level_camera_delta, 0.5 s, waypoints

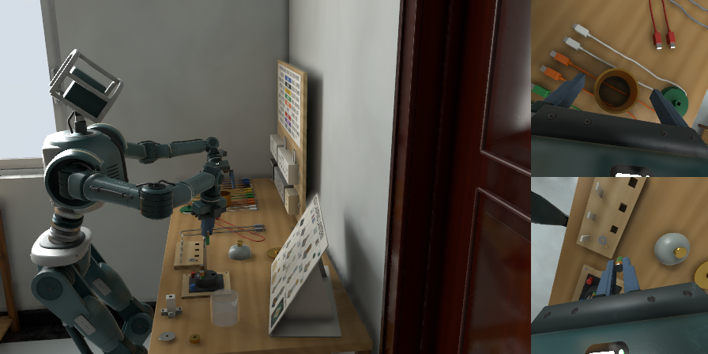R -204 683 1651, -13 98 15, 73 0 69, 13. L -207 721 2263, 23 83 -51, -91 0 -41, 109. Base. Camera 805, 0 29 96, 100 1 0

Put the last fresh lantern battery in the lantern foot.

R541492384500463500496 L500502500500500500501 B499500500
